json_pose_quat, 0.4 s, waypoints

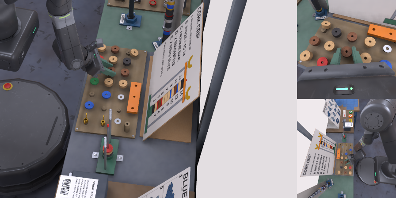R 489 -25 25, 62 34 -70, 48 -87 0, 31. Base. Camera 753 -1185 1402, -6 61 -79, 98 18 7
{"arm": {"position": [0.489, -0.025, 0.025], "rotation": [0.095, -0.893, -0.231, -0.373], "gripper": 0.031}, "base": [0.000, 0.000, 0.000]}

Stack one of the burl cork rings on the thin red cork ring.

{"arm": {"position": [0.491, -0.040, 0.063], "rotation": [0.094, -0.895, -0.225, -0.373], "gripper": 0.026}}
